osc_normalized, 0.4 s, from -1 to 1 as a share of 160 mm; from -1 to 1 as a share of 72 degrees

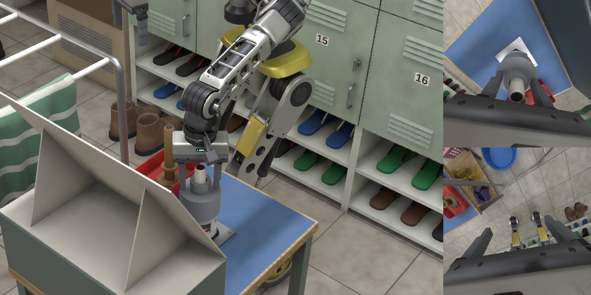R 403 25 247, 0 0 -100, 0 -100 0, 110. L 522 512 147, 0 0 -100, 84 -55 0, 58. Camera 1201 1475 1147, -48 -63 -61, -81 58 4

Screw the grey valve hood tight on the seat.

[0.000, 0.000, 0.000, 0.000, 0.000, 0.000, -1.00, 0.000, 0.000, 0.003, 0.000, 0.001, 0.533, -0.05]
